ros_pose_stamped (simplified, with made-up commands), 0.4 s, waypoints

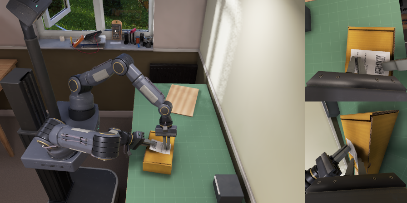R 501 -41 95, 84 27 -47, -50 4 -87, 10. L 586 -49 89, 10 -36 -93, -99 8 -14, 7. Base. Camera 559 -904 1078, -5 78 -62, 100 8 2
right_pose: {position: {x: 0.5009, y: -0.0405, z: 0.0951}, orientation: {x: -0.642, y: 0.569, z: -0.263, w: 0.442}}
right_gripper: {position: 0.0102}
left_pose: {position: {x: 0.5865, y: -0.0486, z: 0.0885}, orientation: {x: 0.658, y: -0.729, z: 0.168, w: 0.084}}
left_gripper: {position: 0.0070}
base: {forward: 0.0000, left: 0.0000, turn_left: 0.000}

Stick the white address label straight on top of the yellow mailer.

right_pose: {position: {x: 0.4748, y: -0.0401, z: 0.1034}, orientation: {x: -0.643, y: 0.568, z: -0.262, w: 0.441}}
right_gripper: {position: 0.0092}
left_pose: {position: {x: 0.5863, y: -0.0482, z: 0.0837}, orientation: {x: 0.659, y: -0.729, z: 0.168, w: 0.084}}
left_gripper: {position: 0.0085}
